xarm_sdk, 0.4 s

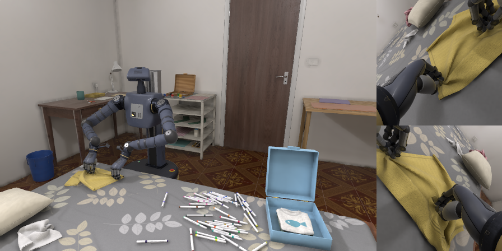R 519 -86 17, 1 0 -100, 91 42 1, 0, tips 15 46 121, 20 57 125, 4 54 124, -12 51 122, -28 54 109. L 491 118 15, 1 0 -100, -99 17 -1, 0, tips 15 -49 121, 22 -56 125, 4 -55 124, -12 -52 122, -28 -54 109. Base. Camera 1508 1233 791, -84 -46 -28, -48 88 0
right.set_servo_cartesian([519.2, -86.4, 16.8, 179.6, 0.4, 114.6])
right.set_gripper_position(0)
right.move_thumb(15.3, 46.3, 121.1)
right.move_index(20.3, 56.8, 124.7)
right.move_middle(4.1, 54.4, 123.8)
right.move_ring(-12.2, 51.1, 121.6)
right.move_little(-27.7, 53.6, 109.2)
left.set_servo_cartesian([491.4, 118.3, 15.4, -179.3, 0.2, -99.6])
left.set_gripper_position(0)
left.move_thumb(14.6, -48.8, 120.7)
left.move_index(21.9, -55.7, 124.7)
left.move_middle(3.6, -55.4, 123.5)
left.move_ring(-12.4, -52.2, 121.7)
left.move_little(-27.6, -54.1, 109.3)
base.move(0.0, 0.0, 0.0)

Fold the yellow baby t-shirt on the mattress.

right.set_servo_cartesian([514.6, -85.7, 36.6, 178.3, 1.0, 114.6])
right.set_gripper_position(1)
right.move_thumb(21.4, 79.3, 100.1)
right.move_index(19.3, 32.8, 113.7)
right.move_middle(4.5, 45.4, 119.5)
right.move_ring(-12.2, 50.9, 121.6)
right.move_little(-27.6, 53.7, 109.3)
left.set_servo_cartesian([488.4, 120.3, 27.6, -178.0, 0.7, -99.6])
left.move_thumb(20.7, -80.4, 99.6)
left.move_index(19.4, -34.2, 114.3)
left.move_middle(4.6, -45.4, 119.5)
